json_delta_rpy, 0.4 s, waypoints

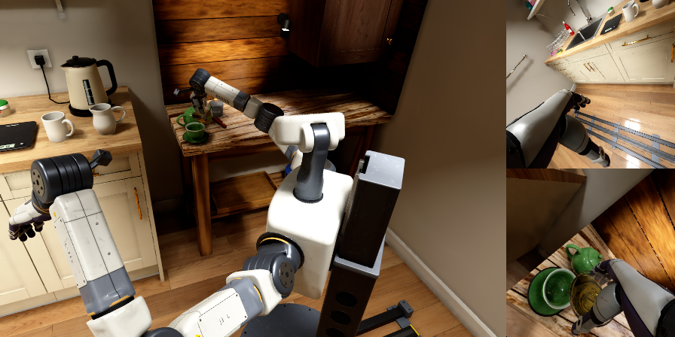R 691 -526 129, -16 -14 -98, 76 -65 -4, 89, tips 15 -12 123, 21 94 125, 4 91 126, -12 88 122, -27 89 109. L 465 418 308, 0 0 -100, -100 0 0, 96, tips 15 12 123, 21 -106 124, 4 -106 125, -13 -107 122, -28 -104 102. Base. Camera -82 726 838, 31 -76 -57, -92 -40 4

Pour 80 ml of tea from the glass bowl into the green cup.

{"right": {"position": {"x": 0.8, "y": 1.7, "z": -2.6}, "rotation": {"roll": -6.7, "pitch": 5.4, "yaw": -0.3}, "grip": 0.77, "thumb": {"thumb_x": 0.1, "thumb_y": 31.9, "thumb_z": 4.0}, "index": {"index_x": -1.0, "index_y": -17.8, "index_z": 1.1}, "middle": {"middle_x": 0.6, "middle_y": -14.9, "middle_z": -1.5}, "ring": {"ring_x": 0.7, "ring_y": -2.0, "ring_z": -0.1}, "little": {"little_x": -0.4, "little_y": 0.8, "little_z": 0.4}}, "left": {"position": {"x": -0.2, "y": 0.4, "z": -0.1}}, "base": {"forward": -0.1, "left": -0.1, "turn_left": 0.0}}
